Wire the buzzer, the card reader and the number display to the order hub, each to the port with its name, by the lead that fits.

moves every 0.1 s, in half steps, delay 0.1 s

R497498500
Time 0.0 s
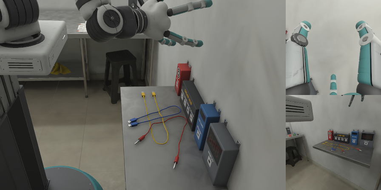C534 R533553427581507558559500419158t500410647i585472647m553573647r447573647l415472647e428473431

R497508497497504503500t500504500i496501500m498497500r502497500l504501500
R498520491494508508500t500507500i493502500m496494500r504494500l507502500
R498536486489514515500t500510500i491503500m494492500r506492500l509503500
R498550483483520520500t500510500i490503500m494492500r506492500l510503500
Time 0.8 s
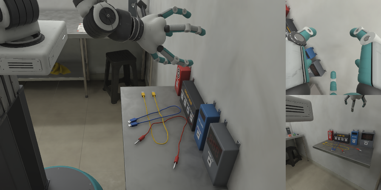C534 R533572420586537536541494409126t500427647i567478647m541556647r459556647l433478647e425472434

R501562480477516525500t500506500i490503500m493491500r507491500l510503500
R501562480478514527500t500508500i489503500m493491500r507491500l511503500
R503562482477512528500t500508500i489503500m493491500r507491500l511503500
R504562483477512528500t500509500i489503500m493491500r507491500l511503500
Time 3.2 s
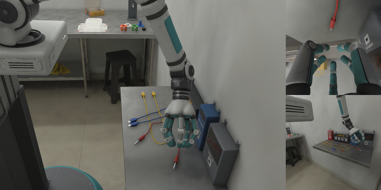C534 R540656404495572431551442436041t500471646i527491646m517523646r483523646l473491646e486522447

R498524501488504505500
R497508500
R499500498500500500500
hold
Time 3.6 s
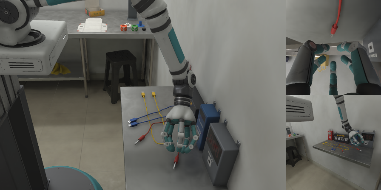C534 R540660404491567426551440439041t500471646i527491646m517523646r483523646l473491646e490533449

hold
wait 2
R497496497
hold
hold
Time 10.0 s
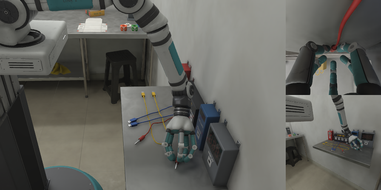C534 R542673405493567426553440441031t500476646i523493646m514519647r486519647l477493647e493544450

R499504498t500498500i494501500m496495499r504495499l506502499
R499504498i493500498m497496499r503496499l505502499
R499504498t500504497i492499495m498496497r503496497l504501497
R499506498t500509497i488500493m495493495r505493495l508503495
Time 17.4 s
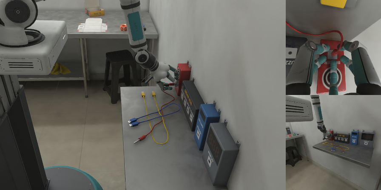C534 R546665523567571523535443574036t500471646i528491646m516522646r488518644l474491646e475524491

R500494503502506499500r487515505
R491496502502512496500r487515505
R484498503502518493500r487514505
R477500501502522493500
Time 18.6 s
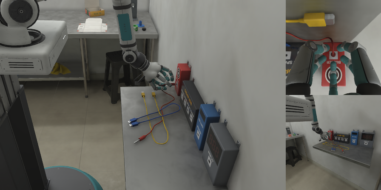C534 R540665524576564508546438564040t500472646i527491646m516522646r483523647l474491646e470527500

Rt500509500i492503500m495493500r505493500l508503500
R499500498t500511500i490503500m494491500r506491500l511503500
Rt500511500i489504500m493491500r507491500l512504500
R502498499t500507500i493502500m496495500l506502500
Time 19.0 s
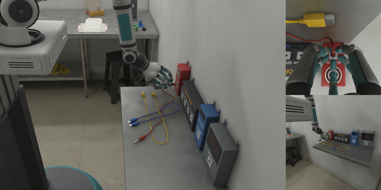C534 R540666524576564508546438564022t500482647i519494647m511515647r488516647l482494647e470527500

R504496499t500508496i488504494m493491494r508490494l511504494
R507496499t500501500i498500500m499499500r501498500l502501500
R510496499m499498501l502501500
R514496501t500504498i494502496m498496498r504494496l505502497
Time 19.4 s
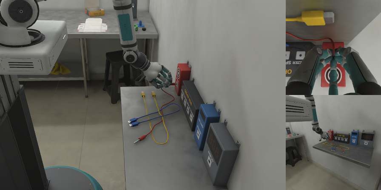C534 R541666524576565508546438564010t500486646i513496646m507510645r492511646l489496646e470528500

R517498501t500507496i490503494m496494495r506492494l508503495
R516498500t500508496i488504493m494493494r507491494l509503494
R518496500t500508496m493493495r507491495l509504495
R518496500t500509496i486504493m493492495r507490494l510504494
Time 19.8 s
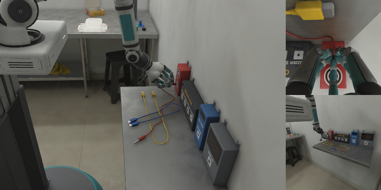C534 R544665524576564508546438564008t500487646i513496646m508509645r493510645l490496645e471528499

R517498501t500510495i485505492m492491494r508489493l511505494
R517498501t500511494i484505490m491490492r508488491l512505492
Rt500512493i483506490m491490492r509488491l513506492
R514498501t500513493i482506489m490489491r509487491l514507491
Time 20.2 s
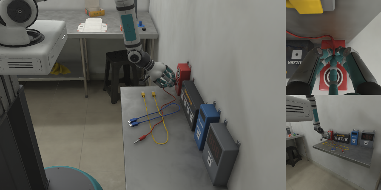C534 R546665524576565508546438564007t500486647i513495647m508507645r494509645l491495645e472529499

Rt500514492i481506488m489489490r510486490l515507490
Ri479507487m489488490r510486489l516507489
hold
R506498500t500508494i487504491m493495494r505492493l508505493
R497498500t500494498i503499497m503507499r496505499l492500499
R494498500t500485500i513496500m509516502r489514502l482496502
R493498498t500484501i515495500m510517502r489516502l480495502
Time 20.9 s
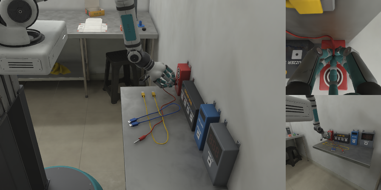C534 R546665524576564508546438564011t500484645i515495645m508509643r493510644l489495644e472529499

R490496498i514496502m509513503r491512503
R492496497i507498501m504506501r496506501l493498501
Rt500499500i502499500
hold
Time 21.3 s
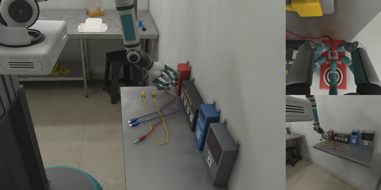C534 R545665524576564508546438564043t500470646i528491646m517524646r483523647l472491646e471528499

hold
R495482494500508500500i501500500r499501500
R490466488500516500500
R484466482502526499500
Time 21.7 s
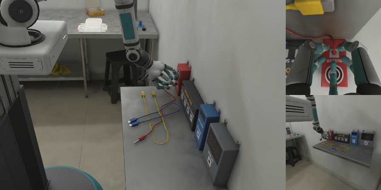C534 R544663524576564505548438562044t500470646i528491646m518524646r482524647l471490647e470527499

R485474476500534500500
R483480475500536500500
R482482473500536500500
R481486472500538500500
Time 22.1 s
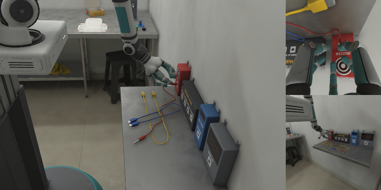C534 R540657517575564484564438546044t500470646i529491646m518524646r482525647l471490647e465522502

R479488470500538500500
R477490467500536500500
R476490466500536500500
R476492466500538500500
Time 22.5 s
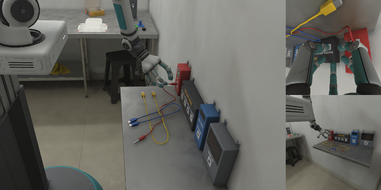C534 R535655510567565464574438526044t500470646i529491646m518524646r482525647l471490647e463521504

R476494463500536500500
R473496460501536502500
R473496460501536502500
R473496460500536500500
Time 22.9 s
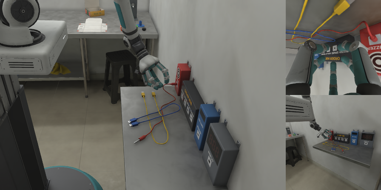C534 R529655502554565447578438504044t500470646i529491646m518524646r482525647l471490647e463521504

R472498458498538501500
R472500458498538501500
R470500460500536500500
R470498460502536499500
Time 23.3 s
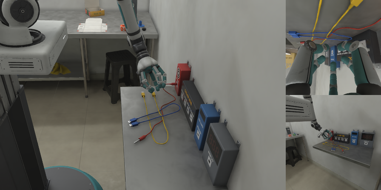C534 R524655493539565435577438485044t500470646i529491646m518524646r482525647l471490647e465523503

R472496458501536502500
R472498458501536502500
R472498458500536500500
R472498458500536500500
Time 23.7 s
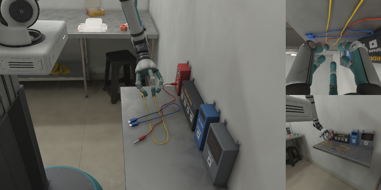C534 R516655483517566427569439461044t500470646i529491646m518524646r482525647l471490647e468523499

R473498460500536500500
R474498461500536500500
R474498464500536500500
R476500466502536499500
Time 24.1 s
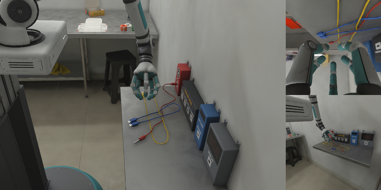C534 R510655475497566425556439444044t500470646i529491646m518524646r482525647l471490647e472523495

R477500464501536502500
R478502466501538502500
R478506469500538500500
R481508472500536500500
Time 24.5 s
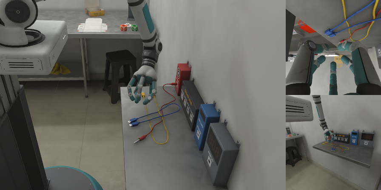C534 R505656469478567429540440431044t500470646i529491646m518524646r482525647l471490647e476524490

R483510475502536499500
R483512478502536499500
R485514479500536500500
R487516482500536500500
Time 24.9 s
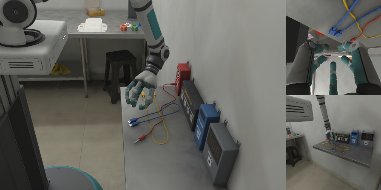C534 R501659464457567439516440422044t500470646i529491646m518524646r482525647l471490647e481528482

R490520485500534500500
R492522488502528499500
R493524492503520500500
R496514495
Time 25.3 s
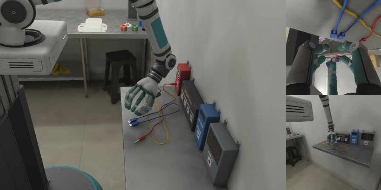C534 R499663462446567449500440420044t500470646i529491646m518524646r482525647l471490647e485532477

R499504498500502500500
hold
hold
R496510495500496500500
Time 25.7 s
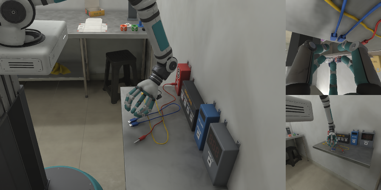C534 R499665462445567451499440420044t500470646i529491646m518524646r482525647l471490647e486534476

R498524494500492500500
R498532494500494500500
R497530497500496500500
R497522497
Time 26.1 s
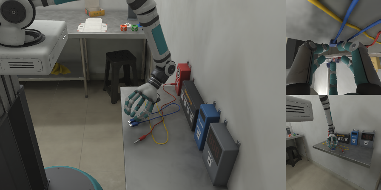C534 R499671461447567448502440420044t500470646i527492645m518524646r482525647l471490647e487539477

R497514497
R497506497
Rt500498501i501499501
Rt500497501i502498501
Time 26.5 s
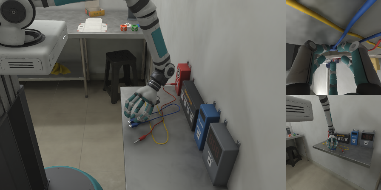C534 R499673461447567448502440420043t500472646i528492646m518524646r482525647l471490647e487541477

hold
Rt500496501i502497501
hold
R497502497t500500501i499499501m499498500r502497500l503501500
R497504497t500505501i496501501m497495500r504494500l506502500
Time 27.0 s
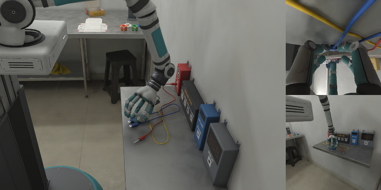C534 R499673461447567448502440420043t500471646i528492646m518524646r482525647l471490647e487540477

R497506497t500508501i492502501m495493500r506492500l509503500
R497506497t500510501i490502501m493491501r507491500l510504500
R496506498t500497500i489502500m493491500r507490499l511504500
Ri487501500m493490500r507491500l511504500
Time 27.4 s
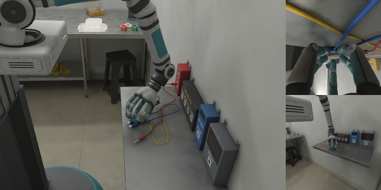C534 R499674461447567448502440420025t500480647i522497648m512517647r488517647l480494647e487542477

R497504497t500505498i490498495m497495496r504495496l506502496
R499504498t500512496i484500489m494491491r507491491l511503491
R499504498t500517493i478502483m491487486r510486486l515505486
Ri479500486m492489490r508488489l512505490
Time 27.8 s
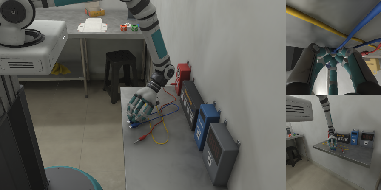C534 R499674461447567448502440420009t500483645i518502645m507508642r494508643l491496642e487542478

Rt500514493i479498488r507490492l510505493
Ri480497489
hold
hold
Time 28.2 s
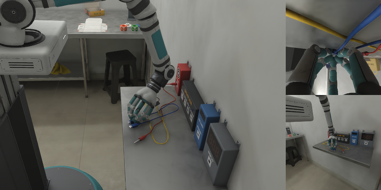C534 R499675461447567448502440420007t500484645i517504644m506509642r495506641l493495641e487542477

hold
R500476497500494500500
R505452496500488500500t500514492i479497489m492489492l510507493
R510442496501478502500t500515491m492489491r507491492
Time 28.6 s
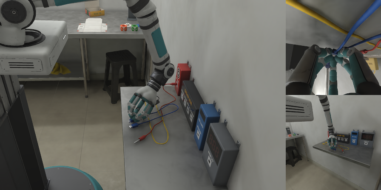C534 R499670461449567446506440420007t500483645i517504644m506509642r495506641l493495641e486538478

R513448494503468503500
R516458494503464503500
R519468494500462503500
R519474494500462503500
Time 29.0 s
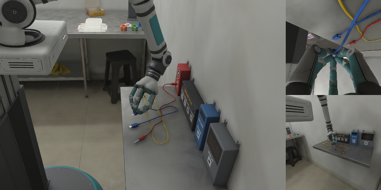C534 R504660460464567435528441424007t500483645i517504644m506509642r495506641l493495641e482529481

R519478494503464503500i479496488l510507492
R522482494503464503500
R522484494500462503500
R523486493500462503500
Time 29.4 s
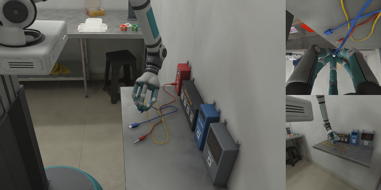C534 R509657459479567429547443433007t500483645i517504644m506509642r495506641l493495641e480525483

R525488492500464503500
R526490493500464503500t500516491i479495489
R526494493500464503500
R526496493500464503500
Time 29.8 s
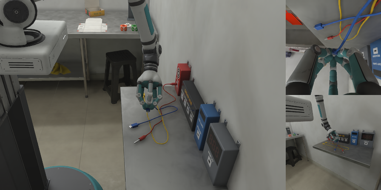C534 R516655457501567425568445451007t500484645i517504644m506509642r495506641l494495641e477521484

R527496495500462503500
R529498494500462503500
R528498492500464503500
R529498494500464503500
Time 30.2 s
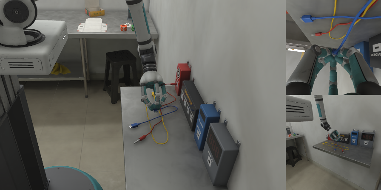C534 R522655456518567427579446470007t500484646i517504644m506509642r495506641l494495641e476519484

R527498495500464503500
R527498495500464503500
R529498494498462501500t500516490i479494489
R528498492498462501500
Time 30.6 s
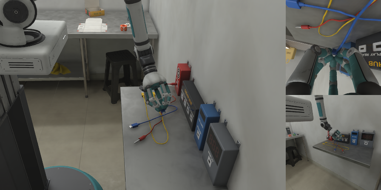C534 R529654456535567434585448493007t500483646i517504644m506509642r495506641l494495641e476517482

R526498493498464501500
R526498493497464503500
R526498493497464503500
R524498495498462501500
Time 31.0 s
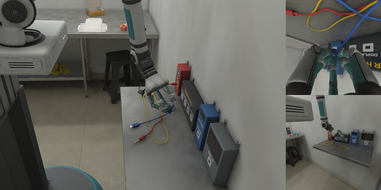C534 R537655455553566447584451522007t500484645i517504644m506509642r495506640l494495641e477515477

R523498493498462501500i479493490
R522498494498464501500
R520500496498464501500
R520500496498462501500
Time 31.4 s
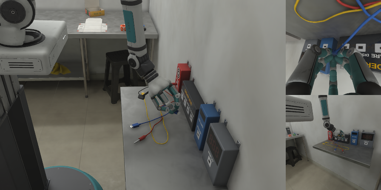C534 R542655455563567461577452542007t500483646i517504645m506509642r495506640l494495641e478514472

R517500496496462501500
R516498497496462501500
R516500497497462500500
R512500495497464500500
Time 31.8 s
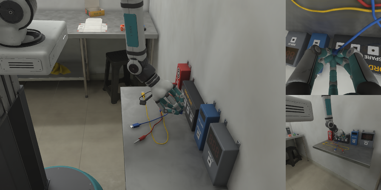C534 R547655455572566481560455566007t500483646i517504645m506509642r495506640l494494641e481514463

R509500495498464501500
R509500498498462501500t500517489i479492490
R506502498497464500500
R503502497497470500500
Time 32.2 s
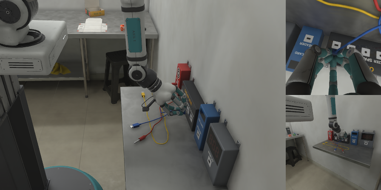C534 R549656455574567497542457580007t500484645i517504645m506509642r495506640l494494641e482514456

R502502499499478498500
hold
hold
R499498498
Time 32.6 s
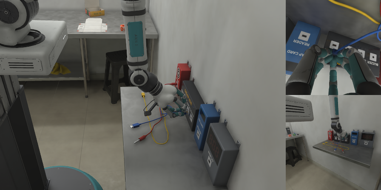C534 R550656455575566506531457585007t500484645i517504645m506509642r495506640l494494640e483515451

hold
R499500498i479491490m492488491
R500510500498498501500
R501520502
R506526500497500500500
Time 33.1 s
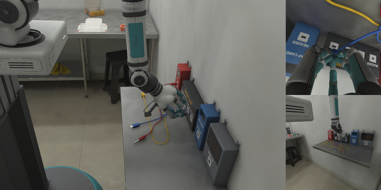C534 R550659455574567506531458585007t500484645i517504645m506509642r495506640l494494640e484517451

R511526501
R511520501
R508512501498502501500
R508504501
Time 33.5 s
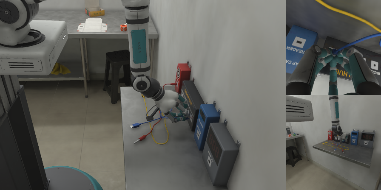C534 R552664456574567505531459586007t500484645i517504645m506509642r495506640l494494640e486521451

R507500499
R504498499i479490490r507491493
R507498499
R510498499
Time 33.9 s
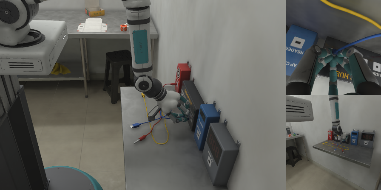C534 R554664456574567504532460586007t500484645i517504645m506509642r495505640l494494640e486522452

R510498499t500514492i478498487
R507498499
hold
hold
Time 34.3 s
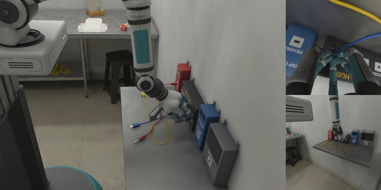C534 R556664456574567504532460586007t500483646i517504645m506509642r495505640l494494640e486523452

R506498500502500496500
R507498499502500493500
R507498499501500492500
R510498499501500492500
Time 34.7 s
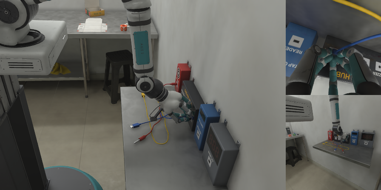C534 R556664456576565504530458586007t500483646i516504645m506509642r495505640l494494640e487524452

R510498499501500492500
R510498499502500493500
hold
R511498501500500497500
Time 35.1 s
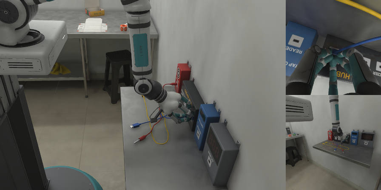C534 R557664456578562505529457585007t500483645i516504644m506509642r495505640l494494640e487525452

hold
Rt500515491i479496488
R510498499t500511494i485501492m494491494r505494495l507506495
R502498499t500504498i494499497m498497498r502498498l502502498
R493498498t500499500i500499500m501500500r500501500l499500500
R487498498i500499500m501500500
R485498497t500499500i500499500m501501500r500500499l499500500
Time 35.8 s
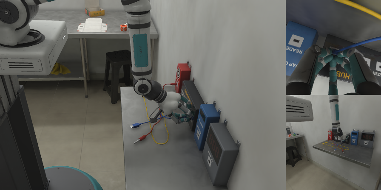C534 R556664456579562505529457585010t500482646i518504645m506510643r494506641l493493641e488525452

R480496496i500499500r500500499l499500500
R480496496t500498499i502499499m502502500r499502500l497500500
R487498498t500493499i506495500m505507501r495508502l491499502
Rt500490500i509494500m508510502r492513504l485498504
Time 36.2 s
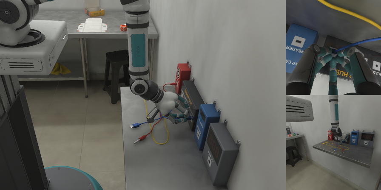C534 R552664456579561505529457585013t500480646i520503645m508512643r493508641l491493641e487525452

Rt500492501i507490502m508510503r491513505l485498505
Ri504492501m506507503r493510504l488499504
Ri502494501m503504502r496506502l492499502
Ri501496500m502502501
